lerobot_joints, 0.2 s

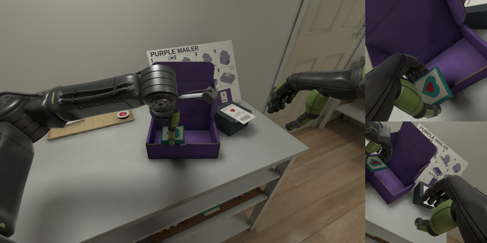R joints 90 53 -55 117 85 -74 29, 457 -126 235, 15 20 -97, 77 59 25, 36, tips 15 21 125, 21 72 126, 4 72 125, -13 72 122, -28 75 109. L joints 93 39 -78 115 62 -100 84, 483 138 115, -2 0 -100, -97 -23 2, 66, tips 16 -5 124, 21 -86 126, 4 -86 126, -13 -86 122, -27 -83 109. Torso joints 254. Base. Head 13 37. Camera 106 19 457, 77 18 -61, 22 -97 0
{"right_j1.pos": 89.5, "right_j2.pos": 52.8, "right_j3.pos": -54.7, "right_j4.pos": 116.5, "right_j5.pos": 85.2, "right_j6.pos": -74.1, "right_j7.pos": 28.8, "right_grip.pos": 38, "right_thumb_x.pos": 14.8, "right_thumb_y.pos": 20.7, "right_thumb_z.pos": 124.6, "right_index_x.pos": 21.2, "right_index_y.pos": 71.8, "right_index_z.pos": 125.8, "right_middle_x.pos": 3.9, "right_middle_y.pos": 72.1, "right_middle_z.pos": 125.0, "right_ring_x.pos": -12.7, "right_ring_y.pos": 72.4, "right_ring_z.pos": 121.6, "right_little_x.pos": -27.7, "right_little_y.pos": 74.9, "right_little_z.pos": 108.9, "left_j1.pos": 93.2, "left_j2.pos": 38.7, "left_j3.pos": -77.8, "left_j4.pos": 114.9, "left_j5.pos": 62.0, "left_j6.pos": -100.3, "left_j7.pos": 83.5, "left_grip.pos": 68, "left_thumb_x.pos": 15.6, "left_thumb_y.pos": -5.3, "left_thumb_z.pos": 124.4, "left_index_x.pos": 21.3, "left_index_y.pos": -86.0, "left_index_z.pos": 125.5, "left_middle_x.pos": 3.8, "left_middle_y.pos": -85.9, "left_middle_z.pos": 125.6, "left_ring_x.pos": -12.8, "left_ring_y.pos": -86.0, "left_ring_z.pos": 121.5, "left_little_x.pos": -27.2, "left_little_y.pos": -82.6, "left_little_z.pos": 108.9, "t1.pos": 254.2, "forward.pos": 0.0, "left.pos": 0.0, "turn_left.pos": 0.0, "pan.pos": 12.9, "tilt.pos": 37.4}

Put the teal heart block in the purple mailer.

{"right_j1.pos": 89.5, "right_j2.pos": 52.8, "right_j3.pos": -54.7, "right_j4.pos": 116.4, "right_j5.pos": 85.2, "right_j6.pos": -74.1, "right_j7.pos": 28.8, "right_grip.pos": 38, "right_thumb_x.pos": 14.7, "right_thumb_y.pos": 20.8, "right_thumb_z.pos": 124.7, "right_index_x.pos": 21.2, "right_index_y.pos": 71.8, "right_index_z.pos": 125.8, "right_middle_x.pos": 3.9, "right_middle_y.pos": 72.2, "right_middle_z.pos": 125.0, "right_ring_x.pos": -12.8, "right_ring_y.pos": 72.4, "right_ring_z.pos": 121.6, "right_little_x.pos": -27.7, "right_little_y.pos": 74.5, "right_little_z.pos": 108.7, "left_j1.pos": 91.7, "left_j2.pos": 38.4, "left_j3.pos": -78.6, "left_j4.pos": 109.2, "left_j5.pos": 59.6, "left_j6.pos": -96.6, "left_j7.pos": 79.2, "left_grip.pos": 53, "left_thumb_x.pos": 15.5, "left_thumb_y.pos": -17.8, "left_thumb_z.pos": 124.3, "left_index_x.pos": 21.2, "left_index_y.pos": -79.5, "left_index_z.pos": 125.5, "left_middle_x.pos": 3.9, "left_middle_y.pos": -81.2, "left_middle_z.pos": 125.3, "left_ring_x.pos": -12.8, "left_ring_y.pos": -84.8, "left_ring_z.pos": 121.5, "left_little_x.pos": -27.3, "left_little_y.pos": -82.5, "left_little_z.pos": 109.0, "t1.pos": 254.2, "forward.pos": 0.0, "left.pos": 0.0, "turn_left.pos": 0.0, "pan.pos": 13.0, "tilt.pos": 37.5}
